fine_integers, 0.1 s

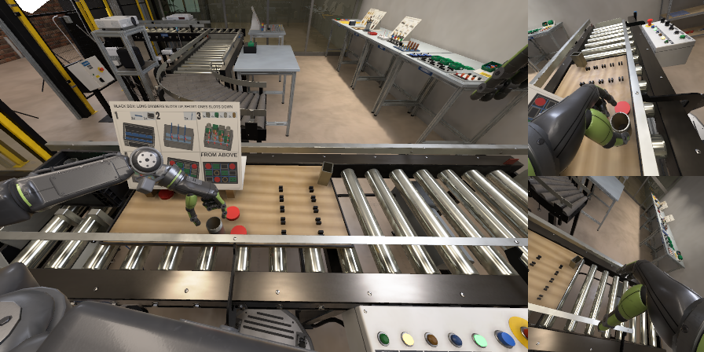R 404 -294 435, 0 0 -100, 100 0 0, 96, tips 15 -12 123, 21 106 124, 4 106 125, -13 107 122, -28 104 102. L 331 213 96, -36 -20 -91, -46 89 -2, 40, tips 15 -9 124, 15 -84 125, 6 -44 74, -10 -40 66, -21 -39 59. Base. Head 10 47. Camera 100 14 556, 67 12 -73, 17 -98 0
40389,-29418,43535,-22217,-22194,2,9600,1497,-1204,12306,2110,10564,12424,396,10633,12532,-1253,10668,12163,-2814,10436,10223,33082,21310,9589,6374,-26523,1649,3955,1545,-935,12420,1530,-8411,12521,646,-4371,7377,-972,-4003,6588,-2136,-3906,5944,0,0,0,1753,8186

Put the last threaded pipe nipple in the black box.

40376,-29404,43534,-22221,-22200,11,9600,1492,-1200,12307,2112,10562,12425,393,10631,12533,-1256,10666,12164,-2815,10434,10224,33161,21460,9544,6379,-26526,1647,3973,1551,-922,12419,1532,-8430,12522,646,-4348,7405,-995,-4046,6528,-2067,-3913,5909,-5,-13,-2,1751,8186
